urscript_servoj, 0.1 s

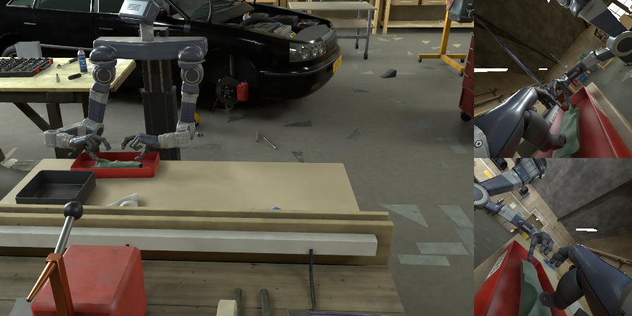R joints 76 21 -59 88 104 -96 -91, 406 -155 905, 23 72 -65, 0 67 74, 60, tips 15 9 124, 24 84 125, 6 84 125, -10 40 66, -21 39 59. L joints 96 -9 -92 100 75 -87 -88, 387 -35 902, 22 -72 -66, 0 67 -74, 60, tips 15 -9 124, 24 -84 125, 7 -85 125, -10 -41 66, -21 -39 60. Torso joints 559. Base. Camera 2220 527 1744, -90 -5 -43, -5 100 -1
servoj([1.3228, 0.3612, -1.0258, 1.5364, 1.8232, -1.6718, -1.5805]) # right
rq_move(95) # right
set_thumb([0.015, 0.009, 0.124]) # right
set_index([0.024, 0.084, 0.125]) # right
set_middle([0.006, 0.084, 0.125]) # right
set_ring([-0.010, 0.040, 0.066]) # right
set_little([-0.021, 0.039, 0.059]) # right
servoj([1.6817, -0.1644, -1.6081, 1.7514, 1.3119, -1.5129, -1.5286]) # left
rq_move(94) # left
set_thumb([0.015, -0.009, 0.124]) # left
set_index([0.024, -0.084, 0.125]) # left
set_middle([0.007, -0.085, 0.125]) # left
set_ring([-0.010, -0.041, 0.066]) # left
set_little([-0.021, -0.039, 0.060]) # left
set_torso([0.559])
set_base([0.000, 0.000, 0.0000])

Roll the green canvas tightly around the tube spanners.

servoj([1.3242, 0.3635, -1.0270, 1.5345, 1.8247, -1.6818, -1.5784]) # right
rq_move(94) # right
set_index([0.023, 0.084, 0.125]) # right
set_middle([0.006, 0.085, 0.125]) # right
set_little([-0.022, 0.039, 0.059]) # right
servoj([1.6982, -0.1636, -1.6224, 1.7445, 1.3195, -1.5221, -1.5264]) # left
rq_move(95) # left
set_middle([0.006, -0.085, 0.125]) # left
set_ring([-0.010, -0.041, 0.065]) # left
set_base([0.000, 0.000, 0.0001])
